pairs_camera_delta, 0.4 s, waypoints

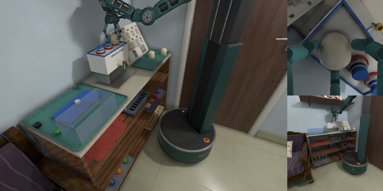R -207 -416 1061, 2 79 61, -13 61 -78, 60, tips 0 -38 153, 34 20 152, -33 19 152. Base. Camera 1362, -2 -79 -61

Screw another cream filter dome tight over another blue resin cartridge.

position x=+0 y=-7 z=-6 grip=+5 thumb thumb_x=+0 thumb_y=-4 thumb_z=+0 index index_x=+1 index_y=+1 index_z=+0 middle middle_x=-3 middle_y=+1 middle_z=+0 | base forward=+0 left=+0 turn_left=+0.0
